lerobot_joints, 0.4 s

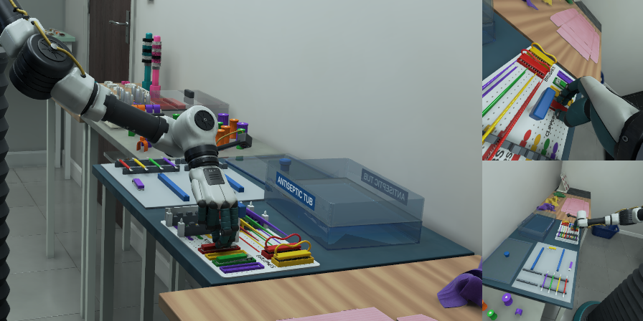R joints -7 51 60 17 -67 101, 221 -735 21, 0 0 -100, -34 -94 0, 14, tips 15 34 124, 24 62 125, 6 62 125, -10 43 56, -22 42 51. Torso joints 448. Base. Camera -820 -1747 542, 71 66 -24, 69 -72 6
{"j1.pos": -6.7, "j2.pos": 51.0, "j3.pos": 59.5, "j4.pos": 17.4, "j5.pos": -66.8, "j6.pos": 101.2, "grip.pos": 14, "thumb_x.pos": 15.1, "thumb_y.pos": 33.6, "thumb_z.pos": 123.7, "index_x.pos": 23.7, "index_y.pos": 62.5, "index_z.pos": 125.2, "middle_x.pos": 6.5, "middle_y.pos": 62.3, "middle_z.pos": 124.7, "ring_x.pos": -10.1, "ring_y.pos": 43.1, "ring_z.pos": 55.6, "little_x.pos": -21.7, "little_y.pos": 41.6, "little_z.pos": 51.2, "t1.pos": 447.6, "forward.pos": 0.0, "left.pos": 0.0, "turn_left.pos": 0.0}

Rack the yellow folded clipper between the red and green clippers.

{"j1.pos": -5.8, "j2.pos": 49.2, "j3.pos": 73.4, "j4.pos": 14.2, "j5.pos": -85.7, "j6.pos": 108.7, "grip.pos": 18, "thumb_x.pos": 15.1, "thumb_y.pos": 31.1, "thumb_z.pos": 123.7, "index_x.pos": 23.6, "index_y.pos": 62.4, "index_z.pos": 125.2, "middle_x.pos": 6.4, "middle_y.pos": 62.4, "middle_z.pos": 124.8, "ring_x.pos": -10.0, "ring_y.pos": 41.0, "ring_z.pos": 61.9, "little_x.pos": -21.4, "little_y.pos": 40.1, "little_z.pos": 55.6, "t1.pos": 447.7, "forward.pos": 0.0, "left.pos": -0.1, "turn_left.pos": 0.0}
